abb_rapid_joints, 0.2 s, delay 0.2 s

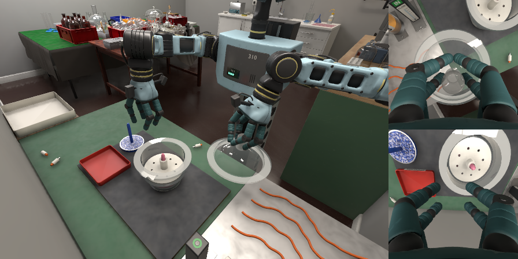R joints 98 9 -79 55 86 -100 -49, 588 -54 257, 9 1 -100, -8 100 0, 37, tips 19 -27 131, 19 27 131, -19 27 131, -19 -27 131. L joints 116 67 -100 124 -85 77 -59, 458 204 250, 34 -17 -93, -44 -90 0, 0, tips 19 8 130, 19 -8 129, -19 -20 131, -19 20 131. Torso joints 654. Base. Camera 855 391 602, -60 -53 -60, -68 73 3
T_ROB_R: MoveAbsJ [97.7,9.1,-79.1,55.1,85.8,-100.3,-49.0], vmax, fine, tool0;
T_ROB_R: g_MoveTo 37.4;
T_ROB_R: Set_thumb [18.6,-26.9,131.3];
T_ROB_R: Set_index [18.6,26.7,131.3];
T_ROB_R: Set_middle [-18.6,26.7,131.3];
T_ROB_R: Set_ring [-18.6,-27.2,131.0];
T_ROB_L: MoveAbsJ [116.3,66.9,-100.3,124.0,-85.4,76.9,-58.5], vmax, fine, tool0;
T_ROB_L: g_MoveTo 0.0;
T_ROB_L: Set_thumb [18.6,7.6,129.9];
T_ROB_L: Set_index [18.6,-7.6,129.3];
T_ROB_L: Set_middle [-18.6,-20.1,130.8];
T_ROB_L: Set_ring [-18.6,20.0,130.8];
Set_torso [654.0];
Set_base [0.0,0.0,0.0];

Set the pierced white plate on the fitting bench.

T_ROB_R: MoveAbsJ [97.7,9.3,-79.1,55.4,85.8,-100.4,-48.9], vmax, fine, tool0;
T_ROB_R: g_MoveTo 37.9;
T_ROB_R: Set_thumb [18.6,-27.1,131.3];
T_ROB_R: Set_index [18.6,27.4,131.4];
T_ROB_R: Set_middle [-18.6,27.4,131.4];
T_ROB_R: Set_ring [-18.6,-27.7,131.2];
T_ROB_L: MoveAbsJ [116.5,66.8,-100.1,123.9,-85.1,77.3,-58.5], vmax, fine, tool0;
T_ROB_L: Set_thumb [18.6,1.9,126.8];
T_ROB_L: Set_index [18.6,1.7,125.3];
T_ROB_L: Set_middle [-18.6,-6.1,125.9];
T_ROB_L: Set_ring [-18.6,6.1,125.9];
Set_base [0.0,-0.1,0.0];
